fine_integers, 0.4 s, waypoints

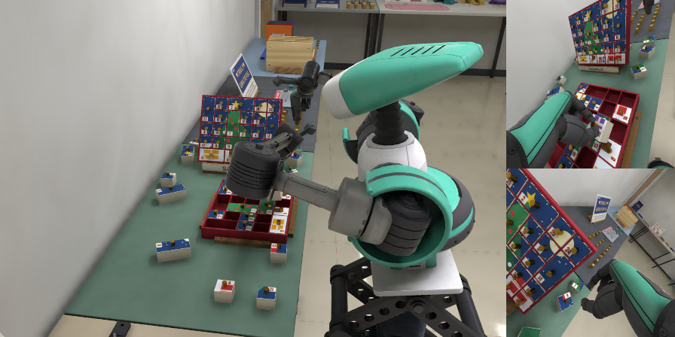R 304 -600 181, 0 0 -100, 28 -96 0, 11, tips 15 29 125, 15 65 126, 6 44 74, -10 40 66, -21 39 60. L 343 -247 118, -12 -11 -99, -76 64 2, 1, tips 15 -35 125, 16 -57 126, 6 -44 68, -10 -41 61, -21 -40 54. Base. Camera 214 1015 826, 13 -88 -46, -99 -15 0
30375,-60028,18142,-31064,-4415,-20,1053,1480,2885,12467,1504,6472,12552,585,4403,7383,-956,3996,6580,-2093,3882,5966,34334,-24726,11799,12624,-27075,686,61,1548,-3505,12452,1579,-5744,12592,626,-4387,6782,-990,-4075,6058,-2132,-4028,5448,0,0,0

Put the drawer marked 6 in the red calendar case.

29682,-60997,9568,-31117,-3883,-37,1136,1471,2902,12465,1486,6463,12550,617,4421,7346,-962,4025,6494,-2068,3884,5981,31811,-26082,9926,12889,-26783,803,0,1665,-4189,12256,1643,-5135,12415,617,-4370,6841,-1014,-4017,6185,-2090,-4025,5431,-28,13,-1
